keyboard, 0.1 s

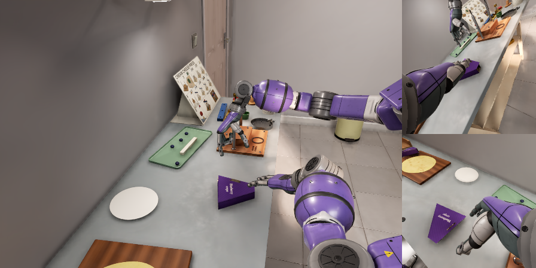R 104 573 933, 30 87 -39, -95 31 -3, 57, tips 15 -2 124, 15 96 126, 6 43 74, -10 41 66. L 219 614 674, -5 100 5, 62 7 -78, 28, tips 56 -104 75, 27 -144 96, 5 -150 107, -17 -145 97. Base. Camera 703, -2 48 88, 100 3 0

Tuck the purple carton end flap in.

esc
